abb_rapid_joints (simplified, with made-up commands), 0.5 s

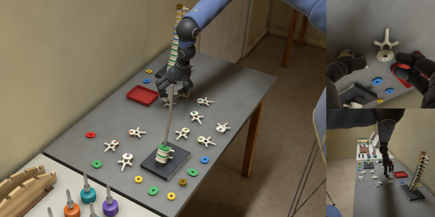R joints 106 56 -125 114 -67 -16 121, 716 -426 57, 23 -15 -96, 90 42 14, 50, tips 0 -37 161, 15 36 162, -15 36 162. Torso joints 617. Base. Camera 597 1093 1183, 8 -78 -62, -99 -11 0
MoveAbsJ [106.2,56.1,-124.9,114.4,-66.8,-16.5,121.3], v10, fine, tool0;
g_MoveTo 50.4;
Set_thumb [0.0,-37.3,160.8];
Set_index [15.2,35.6,162.2];
Set_middle [-15.2,35.6,162.2];
Set_torso [616.8];
Set_base [0.0,0.0,0.0];

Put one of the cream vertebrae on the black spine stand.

MoveAbsJ [102.3,54.9,-124.2,110.6,-64.3,-17.7,119.7], v80, fine, tool0;
g_MoveTo 50.9;
Set_thumb [0.0,-37.9,160.7];
Set_index [15.2,36.4,162.0];
Set_middle [-15.2,36.4,162.0];
